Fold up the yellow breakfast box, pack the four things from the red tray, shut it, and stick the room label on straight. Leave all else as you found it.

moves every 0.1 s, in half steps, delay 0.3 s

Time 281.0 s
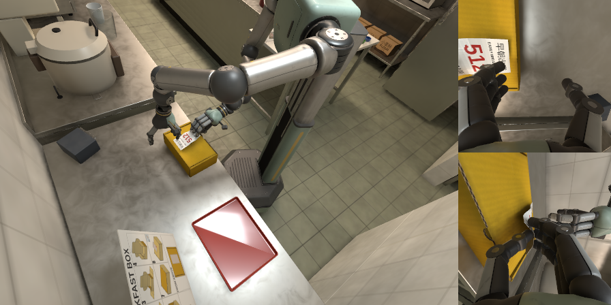C554 R492714429426534442473406479000t500489643i523498645m500504646r477500645e556672543 L459707409492599493422490439096t500558645i523444646m500443647r477444647e517600377

Rt500503499 L508534500
L503526501
L503520501
Rm500497499r500498500 L503518501
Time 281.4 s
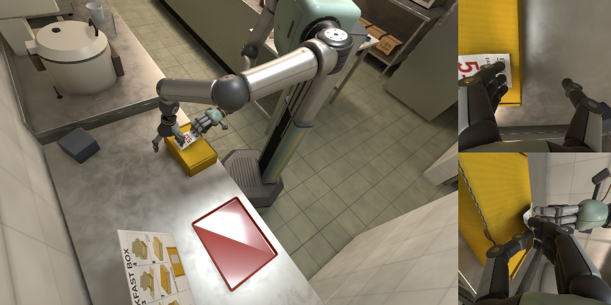C554 R492714429426535442473406479000t500489643i523498645m500503646r477500645e556672543 L463717407492599493422490439096t500558645i523444646m500443647r477444647e519605376

R500498500t500505498 Lm500502500
R497498499 L503516501497498503500
R497498499t500504499
Rt500502500i500500501m500498499 Lm500502501
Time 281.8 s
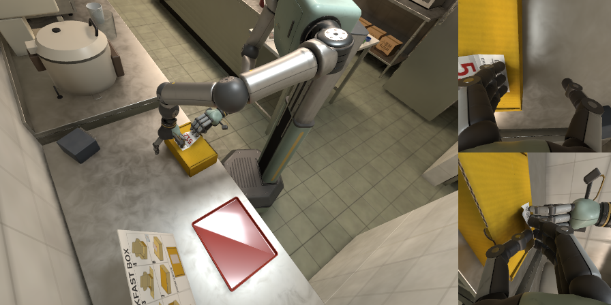C554 R492714429426534442473406479000t500487643i523498645m500503645r477501645e556672543 L463720407493600495421491439097t500558645i523444646m500443646r477444646e519607377

R500498500
Rm500497499
Rt500503499r500497499 Li500499501
Lm500503501r500500501
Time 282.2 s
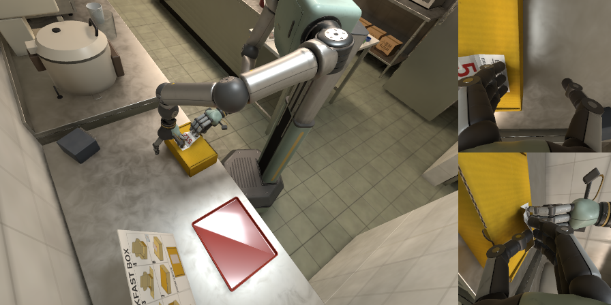C554 R491714429426534442473406479000t500488643i523498645m500503646r477501646e556672543 L463720407494600496422492438096t500557645i523444646m500443646r477444646e519607377

Rt500502499m500498499r500498499
Rt500501500m500499500r500499500
Rt500499500m500501500r500501500 Li500499501m500503501
Ri500501500
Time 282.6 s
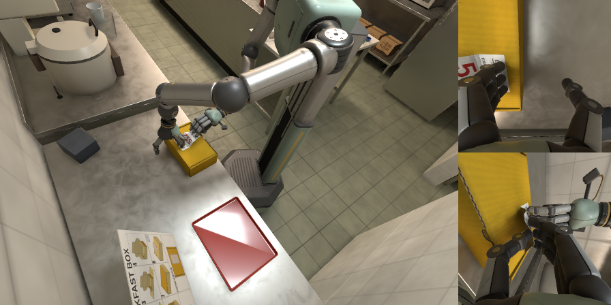C554 R491714429426534442473406479000t500488644i523499646m500503646r477501646e556672543 L463720407494600496421493439097t500558645i523444646m500443646r477444646e519607377

Rt500499500i500502500m500501500r500502500 Lr500500501
Rt500498500m500502500 Lm500504501
Rt500496500i500504500m500504500r500504500
Rt500491500i500510500m500509500r500509500
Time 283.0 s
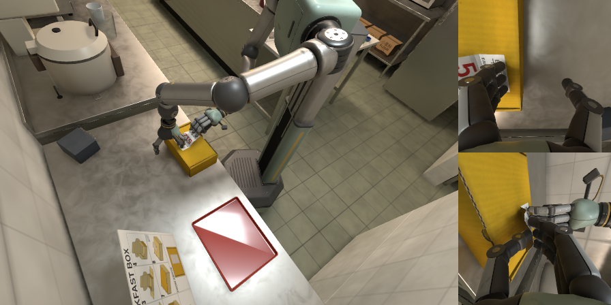C554 R491713429426534442473406479000t500488644i523499646m500504646r477501646e556672543 L463720407494600496421493439096t500558645i523444647m500443646r477444646e519607377

Rt500488501i500514501m500511501r500513501
Rt500488500i500514501r500511500
Rt500490501r500507500 Li500498500
hold
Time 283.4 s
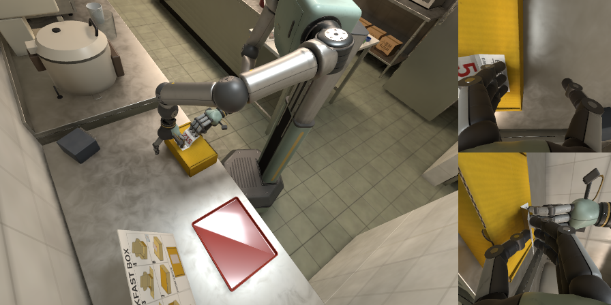C554 R491713429426534442473406479003t500485644i523502645m500506646r477504646e556672543 L463720407494600496421493439096t500558645i523445647m500443647r477444647e519607377

Rm500501500 Lm500504501
hold
Rt500501500 Lm500505501
Rt500502500
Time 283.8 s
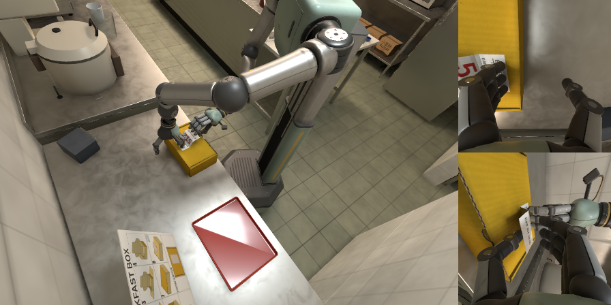C554 R491713429426534442473406479026t500472645i523516646m500516647r477516646e556672543 L463720407494600496421493439096t500558645i523445647m500443647r477444647e519607377

Rt500503500
Rt500503500
Rt500503500 Li500497500
Rt500503500
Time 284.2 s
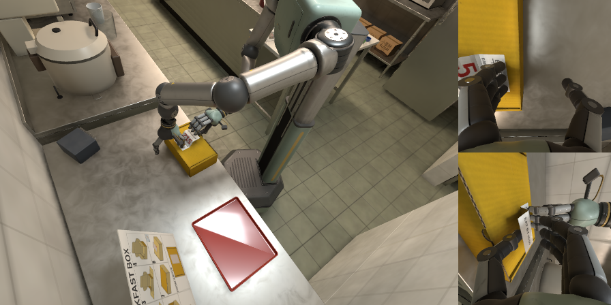C554 R491713429426534442473406479027t500472645i523517646m500516647r477516646e556672543 L463720407494600496421493439096t500558645i523444647m500443647r477444647e519607377

Rt500503500
hold
hold
Lm500506501
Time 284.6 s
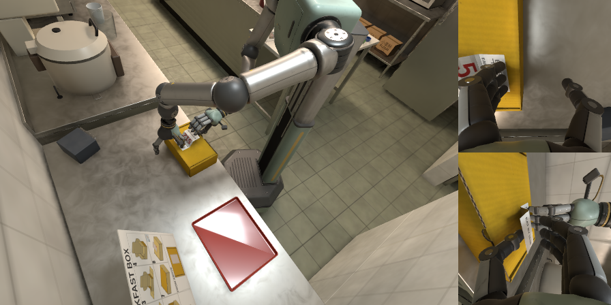C554 R491713429426534442473406479024t500474645i523517646m500516647r477516646e556672543 L463720407494600496421493439096t500558645i523444647m500443647r477444647e519607377

hold
Lm500506501
Lm500506501
Lm500506500
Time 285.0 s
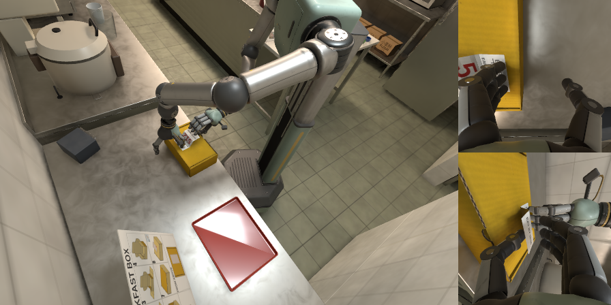C554 R491713429426534442473406479022t500477645i523517646m500516647r477516646e556672543 L463720407494600496421493439096t500558645i523444647m500443647r477444647e519607377

hold
Lm500506500
Li500497500
Rt500499500
Lm500501501
Lm500500501
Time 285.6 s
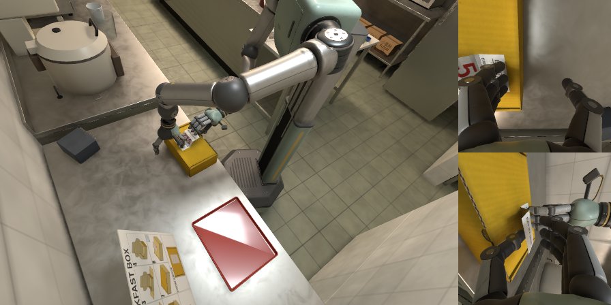C554 R491713429426534442473406479022t500477645i523517646m500516647r477516646e556672543 L463720407494600496421493439093t500558645i523444647m500447646r477444647e519607377

hold
Lm500499501
Lm500498501
Lm500498500
Lm500497500
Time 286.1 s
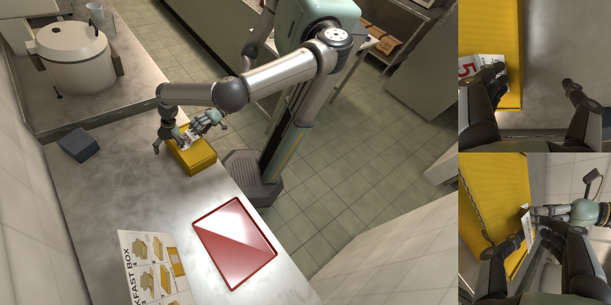C554 R491713429426534442473406479022t500476645i523517646m500516647r477516646e556672543 L463720407494600496421493439092t500558645i523444647m500447647r477443647e519607377

Lr500501500
Li500498499m500496500
Lr500502500
Lm500495501
Li500499500r500502501
Li500502501m500494501
Lm500493501r500502501
Lr500503501
Lm500492500
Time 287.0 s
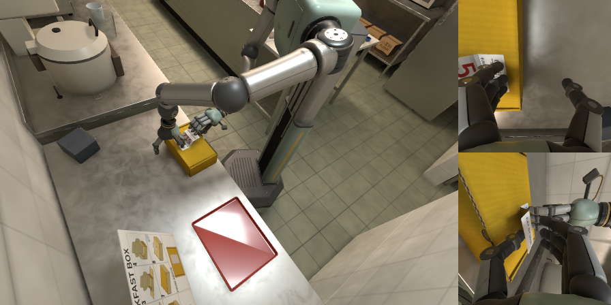C554 R491713429426534442473406479022t500476645i523517646m500516647r477516646e556672543 L463720407494600496422492439093t500558645i523442646m500447646r477443646e519607377

hold
Li500502500m500491500
hold
Lm500490500
L505516503m500490499r500504500
Li500499500m500489499
Lr500505500
Lm500489499
Lm500488499
hold
Lm500488499r500502501
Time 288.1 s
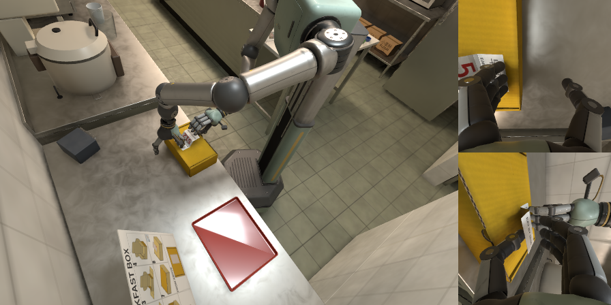C554 R491713429426534442473406479022t500476645i523517646m500516647r477516646e556672543 L463720406494600495422492438094t500558645i523444646m500445646r477445646e519607377

hold
Li500500501m500489499
Lr500501501
Lm500506501r500500501
Li500499500m500509501r500499501
R500498500 Li500498500m500509501r500498501
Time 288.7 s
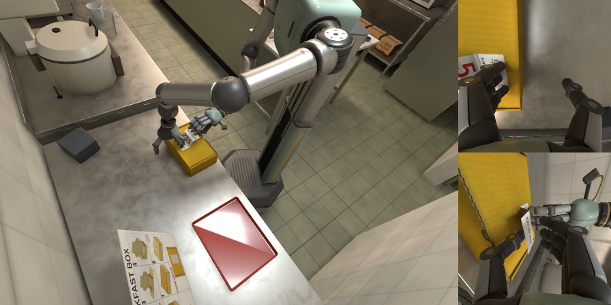C554 R491713429426534442473406479022t500476645i523517646m500516647r477516646e556672543 L463720407494600496422492438105t500558645i523445646m500435646r477446646e519607377

hold
R499498498 Lr500497501
Li500498500m500503500r500497501
R500500500 Lm500504500r500496501
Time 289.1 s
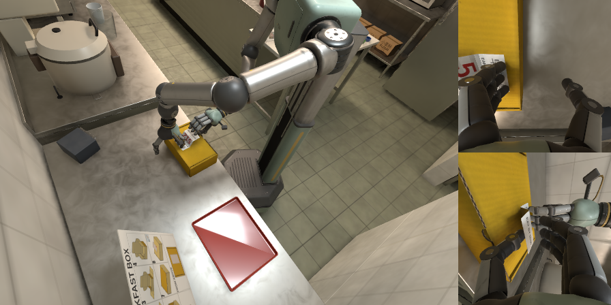C554 R491713429426534442473406479023t500476645i523517646m500516647r477516646e556672543 L463720407494600496422492438099t500557645i523445647m500441646r477447646e519607377

hold
Li500497501r500496501
Lr500496501
R503498503t500500501 Lm500499500
